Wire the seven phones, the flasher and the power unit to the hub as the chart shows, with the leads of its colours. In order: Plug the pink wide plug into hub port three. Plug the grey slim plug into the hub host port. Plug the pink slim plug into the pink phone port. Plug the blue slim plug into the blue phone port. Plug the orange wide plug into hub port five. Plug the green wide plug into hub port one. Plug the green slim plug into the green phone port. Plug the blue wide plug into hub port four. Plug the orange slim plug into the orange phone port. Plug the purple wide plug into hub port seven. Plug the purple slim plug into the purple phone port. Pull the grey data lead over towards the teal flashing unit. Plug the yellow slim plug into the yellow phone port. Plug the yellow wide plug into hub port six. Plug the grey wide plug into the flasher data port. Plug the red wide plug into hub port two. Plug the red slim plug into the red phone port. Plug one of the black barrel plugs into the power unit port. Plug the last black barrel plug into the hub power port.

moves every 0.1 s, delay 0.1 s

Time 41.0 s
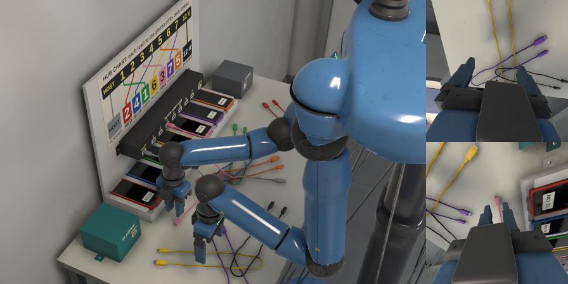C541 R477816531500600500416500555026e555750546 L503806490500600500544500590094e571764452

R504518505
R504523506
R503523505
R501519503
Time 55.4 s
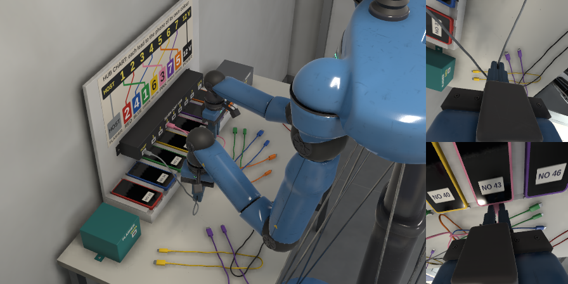C541 R506819624500600500543500590011e572757579 L492797526493600507599507485003e549765468

L484490477504485503500
L485491478501487501500
L489493483500490500500
L494495489500494500500
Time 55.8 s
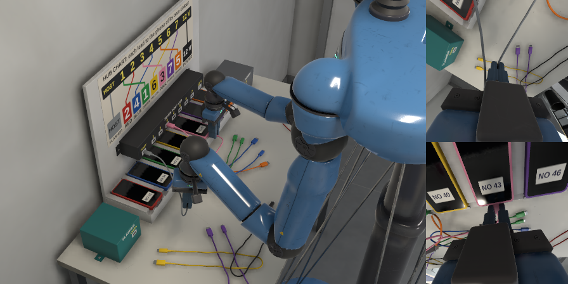C541 R506819624500600500543500590011e572757579 L486793516489599509599510505003e550765465

L497497494499497500500
hold
hold
L501500500
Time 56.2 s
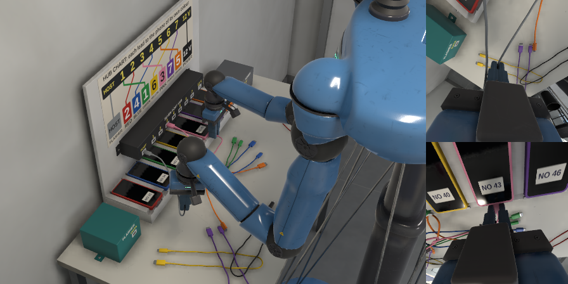C541 R506819624500600500543500590011e572757579 L485792515489599508599510508003e550765465

hold
hold
hold
hold
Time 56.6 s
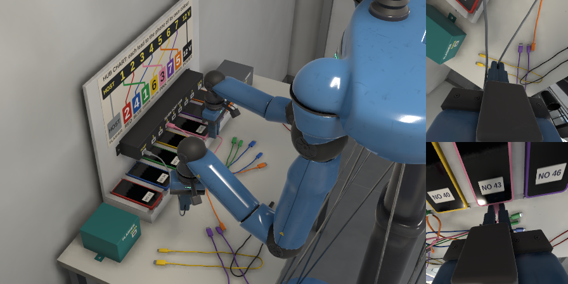C541 R506819624500600500543500590011e572757579 L485792515489599508599510508003e550765465

hold
hold
hold
hold
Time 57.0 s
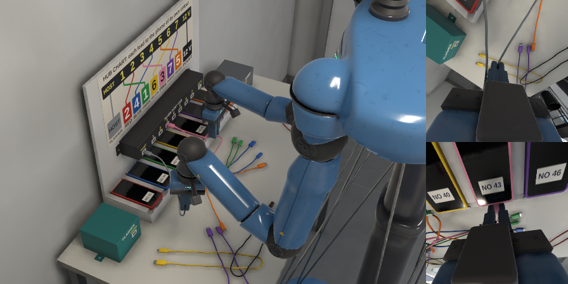C541 R506819624500600500543500590011e572757579 L485792515489599508599510508003e550765465

L500499500501500500500
hold
L502500502500500500500
L505500506499500499500
